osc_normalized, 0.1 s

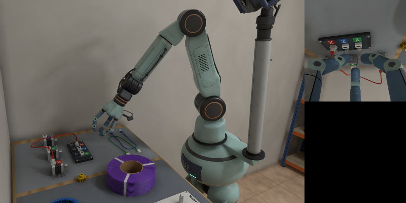R 420 -187 120, 52 -15 -84, 59 77 23, 22, tips 0 -19 146, 17 10 147, -16 10 147. Base. Camera 717 724 552, -50 -82 -29, -86 51 6

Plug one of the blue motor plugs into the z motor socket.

[-0.041, -0.045, -0.015, -0.085, 0.045, 0.043, 0.69, 0.000, 0.000, 0.000, 0.000, 0.000, 0.000, 0.000, 0.000, 0.000, 0.000, 0.000, 0.000]
